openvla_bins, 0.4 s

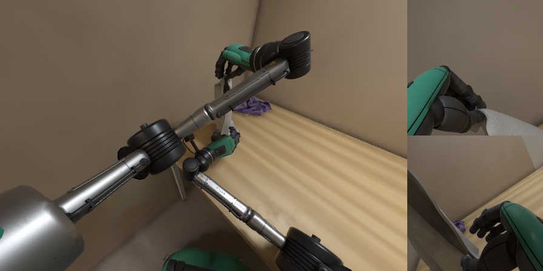R 83 -18 551, 14 -49 86, 96 -14 -24, 37, tips 15 22 124, 21 73 126, 4 75 125, -13 74 121, -27 76 109. L 76 -204 455, -33 24 91, 48 88 -6, 0, tips 12 -39 125, 22 -50 125, 4 -51 127, -13 -47 122, -28 -49 109. Base. Head 9 38. Camera 500, -2 -71 -70

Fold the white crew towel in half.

139 124 133 128 128 128 101 128 128 128 128 128 128 128 128 128 128 128 128 128 128 128 128 128 128 128 128 128 0 128 128 128 128 128 128 128 128 128 128 128 128 128 128 128 128 128 128 128 128
